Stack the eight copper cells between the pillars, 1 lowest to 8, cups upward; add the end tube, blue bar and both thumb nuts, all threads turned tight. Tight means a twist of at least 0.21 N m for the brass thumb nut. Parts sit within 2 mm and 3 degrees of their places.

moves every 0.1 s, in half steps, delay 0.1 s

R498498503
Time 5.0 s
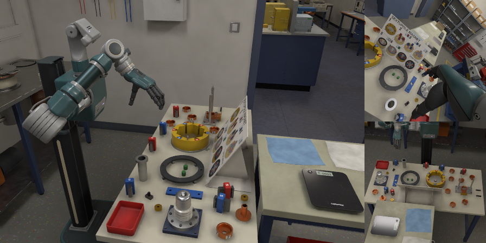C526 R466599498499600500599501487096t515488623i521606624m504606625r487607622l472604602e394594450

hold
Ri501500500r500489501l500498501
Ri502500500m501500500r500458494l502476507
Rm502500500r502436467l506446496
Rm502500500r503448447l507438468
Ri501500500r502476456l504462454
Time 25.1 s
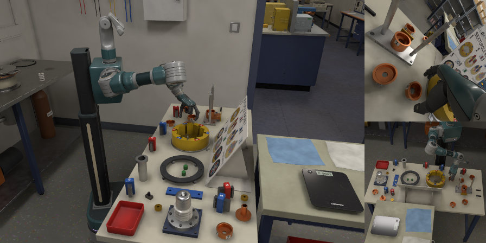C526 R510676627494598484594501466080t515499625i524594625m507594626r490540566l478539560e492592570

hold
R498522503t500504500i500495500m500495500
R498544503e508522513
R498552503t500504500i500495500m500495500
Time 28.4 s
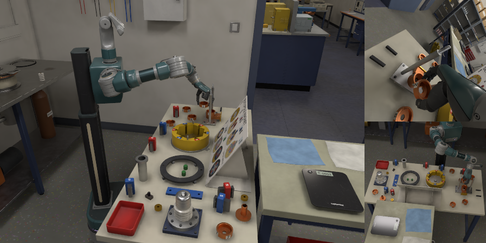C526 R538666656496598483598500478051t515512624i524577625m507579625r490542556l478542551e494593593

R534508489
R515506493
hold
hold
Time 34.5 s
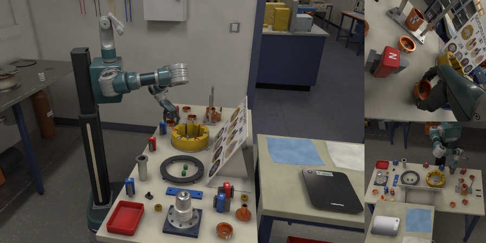C526 R484688634493599485591500459054t515511625i523580626m506581626r490540566l479539560e496600589

Rt501513499i500496499m500493498r500501498l500500498
Rt501521498i500493499m500490498r500500497l501500497
Rt501520497i499492499
Rt501520497i499490499m500490498r500500497l501501497
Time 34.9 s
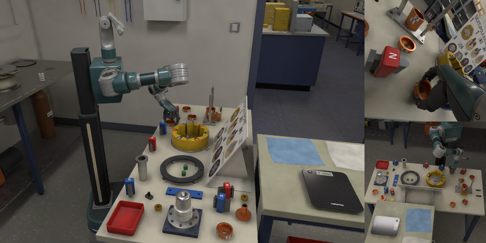C526 R484688634493599485591500459051t515512625i524578625m506579625r490540564l479539557e496600589

R499496502m500489498r500500497
R504482505l500500498
R516466511498498499500r500501497l500500498
R540452523497496501500
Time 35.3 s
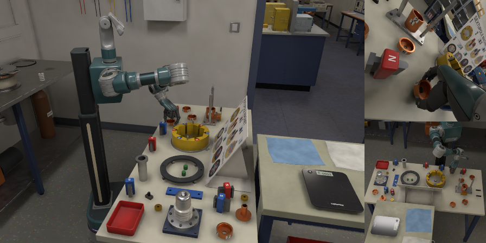C526 R485686634493599485591500459051t516513624i524578625m506579625r490540561l479540555e496599588

R563446536499494502500r500501497l500501498
R577448543500494500500
R583452545500494500500e492472504
R585454546500492500500r500501498l500501498e493476510
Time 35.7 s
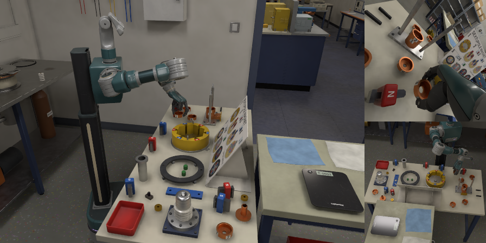C526 R499676641493598483593500463051t516513624i524578625m506579625r490541558l478541553e494593587

R584456548501492498500e495484514
R584456548501490498500e496488517
R586458547500490500500e497494522
R591462541500490500500e499500523
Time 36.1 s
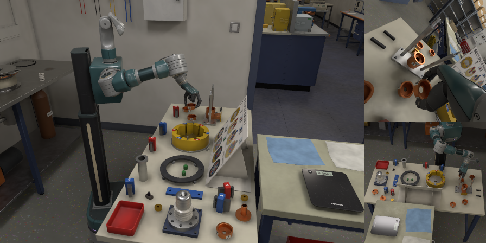C526 R518666651494598483595501469051t516513624i524578626m506579625r490542556l478541551e493589589

R592468532501490498500e501506520
R593480513501490498500e503512509
R589496498501490498500e505518503
R566510489501492498500
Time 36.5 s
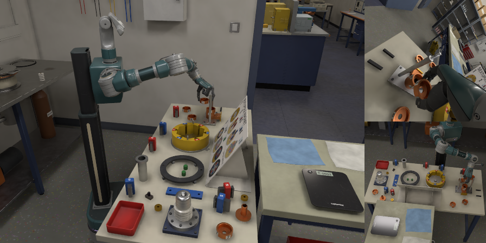C526 R539661656495598483597501476051t516513624i524578626m506579625r490542556l478541551e493589593

R540514488501494498500
R517512493
hold
hold
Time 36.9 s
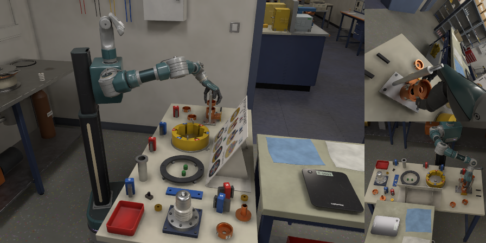C526 R547663653496598483598501480051t516513624i524578626m506579625r490542556l478541551e494593592

hold
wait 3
R496510502
R494524501
R494528501
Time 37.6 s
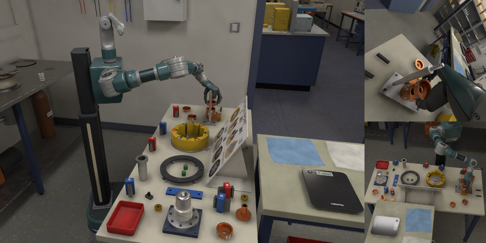C526 R547664653496599483598500479051t516513624i524578626m506579625r490542556l478541551e494593592

R494524501
R496516502
R497508501
hold
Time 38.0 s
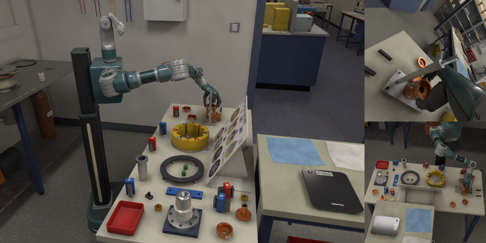C526 R546670653496598483598500479051t516513624i524578626m506579625r490542556l478541551e495596592

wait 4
Rt500510499i499495499m500495499r500501500
Rt500499500i500499500m500499500r500500499
Ri500501500m500501500r500499500
R499494502t500499500i500502500m500502500r500499500
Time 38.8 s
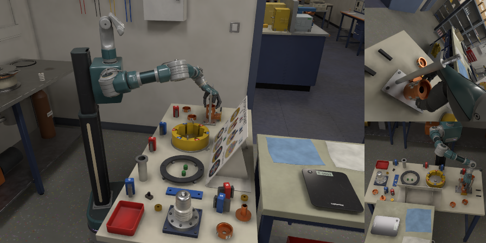C526 R546670653496598483598500479052t515511624i524578625m506579625r490542556l478541551e495596592

R498482503t500499500i500503500m500503500
R499472502t500498500i500503500m500503500r500501500
R511470498500492500500t500492500i500509500m500508500r500499502l500499503
R525474495500484500500t500489500i500513500m500512500r500499506e498488489
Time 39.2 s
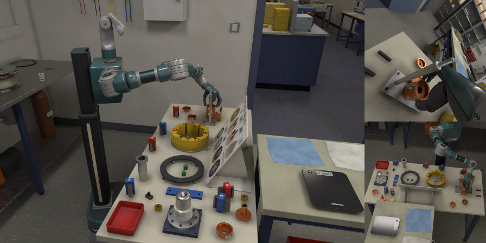C526 R547667653496598483598500479057t516509624i524581625m506582625r490541556l478541551e495595592

R542478492499474502500t500492500r500499505l501498506e499492484
R550480491499468502500l501500504
R553482490500466500500r500501504l500500503
R553486490501466498500l500500502
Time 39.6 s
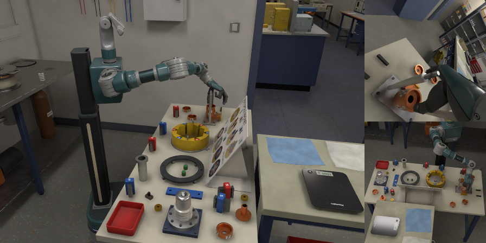C526 R555662652499598482600501497079t516500625i524594626m506594625r490540561l479540556e494593588

R549492492500468500500
R545496495500470500500r500500502
R541502497500470500500l500500501
R538508497500470500500r500499501
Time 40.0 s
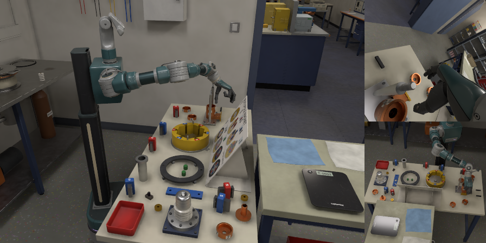C526 R566660649503598482598501521080t515499625i524594626m506594625r490541565l478540558e495596585

R533514498503470499500e506522499
R530516499503470499500l501500501
R527518499500472500500
R523520501500474500500
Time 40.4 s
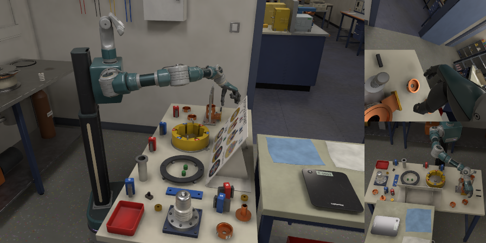C526 R575662649507598484591500542080t515499625i524594626m506594625r490540566l478540559e496601584

R518524503500474500500
R514526500500474500500
R511526502500474500500
R508526503502476501500
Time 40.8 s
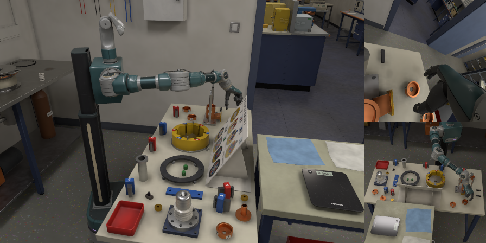C526 R580667648510598485581501558080t515499625i524594626m506594625r490540566l479540560e497608584

R506528502502478501500
R504528501501478498500
R502526501501484498500
R500522500500490500500
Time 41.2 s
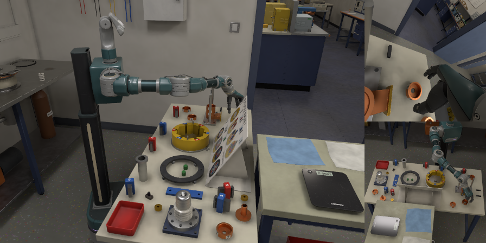C526 R582673649512598488570500571080t515499625i524594626m506594625r490540566l479540560e497615585

R499512502
hold
hold
hold
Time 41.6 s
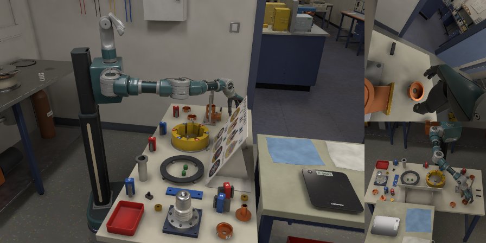C526 R583677648513598488567500574080t515499625i524594626m506594625r490540566l479540560e497617586

hold
R497516501t500502500i500498500m500497500
R498536499t500504500i500496500m500495500
R497544501t499504500i500496500
R497538501t499504500i500495500m500495500
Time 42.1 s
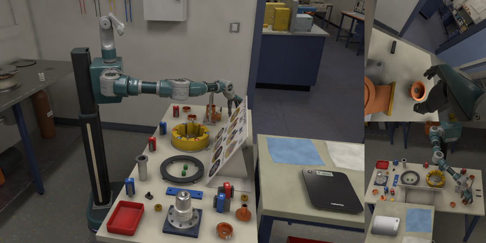C526 R583680648513598488567500574076t516501625i524592625m506592625r490540566l479540560e496620587

R497524501t500504500i500495500m500495500
R494512501t500504500i500495500m500495500
Rt500504500i500495500m500495500
Rt500504500i500495500m501495500
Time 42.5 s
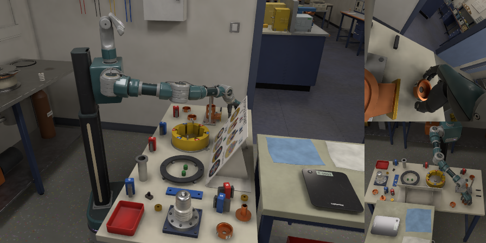C526 R583686648513598488567500574065t515506625i524586625m506585625r490540566l479540560e496623588

Rt500504500i500495500m501495500
Rt500504500i500495500m500495500
Rt500504500i500495500m500499500
Rt500499500i500495500m500501500
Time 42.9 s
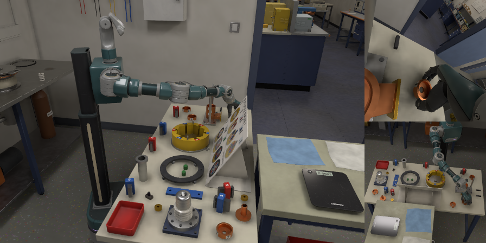C526 R583686648513598488567500574055t515510625i524580625m507580626r490540566l479540560e496623588

Rt500500499i500499500m500499500
R497500501t500508499i500497499m500495499l500500499
Rt501516499i499494499m500492498r500500497l500500497
Rt501521498i499491499m500491498
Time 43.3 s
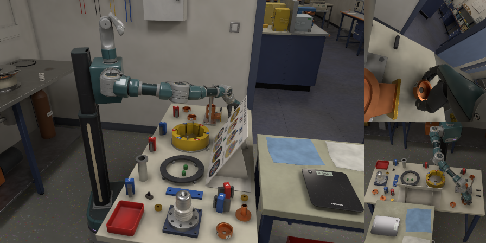C526 R583687648513598488567500574053t515510624i524578625m506579625r490540566l479540559e496623588

Rr500500497
Rt501520498i499490499m500489498r500500497l501500498
Rl501501498
Rr500500497l500501498
Rr500500497l500500498
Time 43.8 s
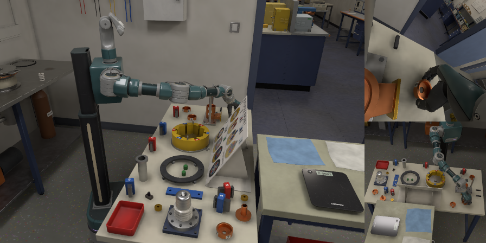C526 R583686648513598488567500574051t515512624i524577625m507579625r491540561l479540555e496623588

R494500501
Rr499501497l500500498
hold
hold
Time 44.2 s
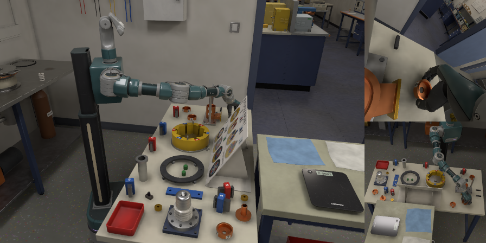C526 R583686648513598488567500574051t515512624i524577625m507579625r490540558l479540553e496623588

R496482499500502500500t502520497r500501499l500501499e499488497
R494464498500506500500e501472491
R493448500499512497500e502464487
R488442499499516497500r500502499l500501499e504458488
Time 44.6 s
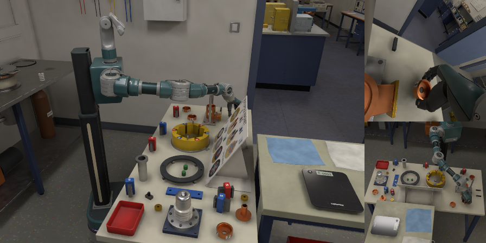C526 R583682648512598488569500572051t515512624i524577625m507579626r490541557l478541552e496620587

R487444498500520500500
R487448498500524500500
R484454499498526499500
R483454500498526499500
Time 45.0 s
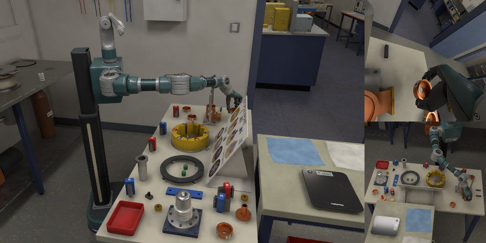C526 R580672647510599486580500561051t516512624i524577625m507579626r490543556l478542551e497611583

R480460501498526499500
R478464504500528500500
R475470505500530500500
R472476505498532499500e495470514
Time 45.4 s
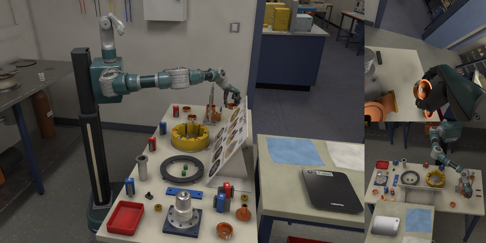C526 R576664647507599484590500543051t516512624i524577625m507579626r490543556l478542551e496603583

R467480506498532499500e496470517
R461482507498532499500
R454484510500532500500
R448484512500532500500
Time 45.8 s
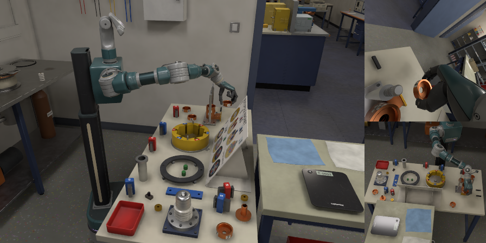C526 R569660649504598483598500521051t516512624i524577625m507579626r490543556l478542551e495597585

R439486514500534500500
R435486513498534499500
R432488514498534499500e495478525
R435490513500532500500e493478527
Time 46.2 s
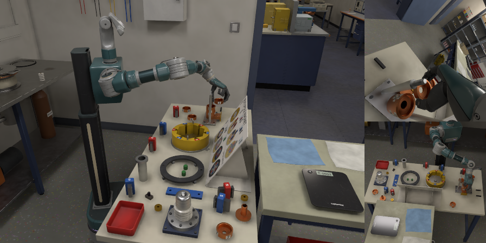C526 R556658651500598483600500496051t516512624i524577625m507579626r490543556l478542551e494592587

R449498511500526500500
R467502506499518502500
R483502503
hold
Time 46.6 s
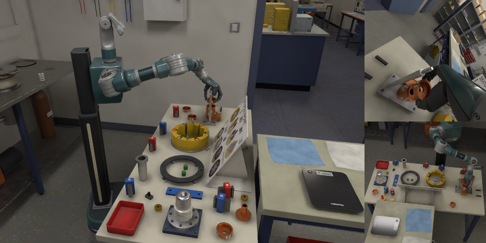C526 R547658653497598483598500480051t516512624i524577625m507579626r490543556l478542551e493589591

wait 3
Rt500520497
hold
R496498502
hold
hold
R498510503
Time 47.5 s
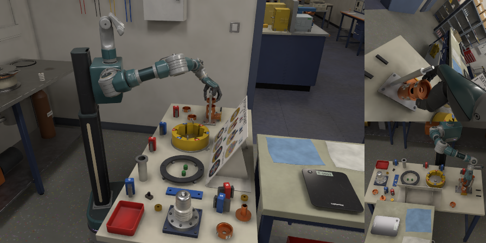C526 R546658653496598483598500480051t515512624i524577625m507579626r490543556l478542551e493589592

R498524503
R498528503502500501500
R498522503
R497514501
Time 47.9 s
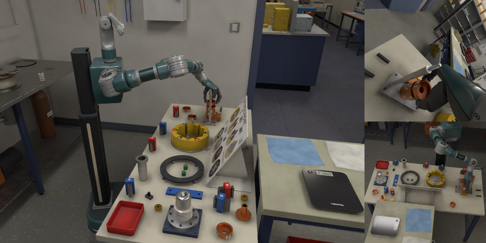C526 R546662654496598483598501480051t515512624i524577625m507579626r490543556l478542551e494592592

R497508501
hold
R498500503
hold
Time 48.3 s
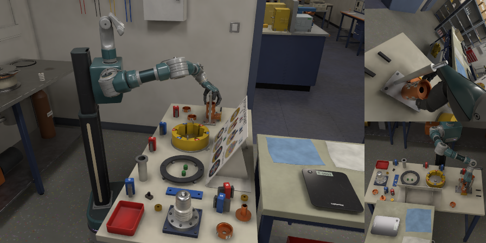C526 R546665653495599484598501480051t515512624i524577625m507579626r490543556l478542551e494593592

hold
hold
R497498501t500510499i499495499m500494499
Rt499500500i500499500m500499500
R497496501t500499500i500501500m500501500
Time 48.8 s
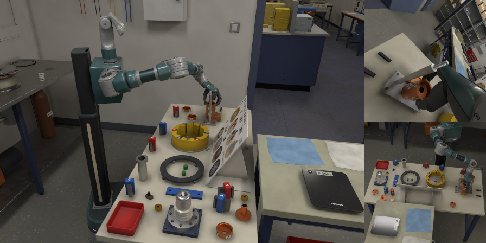C526 R546665654495599484598501480052t515512624i524578625m507579626r490543556l478542551e494593592

R496494502t500499500i500502500m500502500
R496482502t500499500i500503500m500502500
R500472500t500498500i500503500m500503500
R514468490501498498500t500493500i500509500m500508500r500498504l501498502
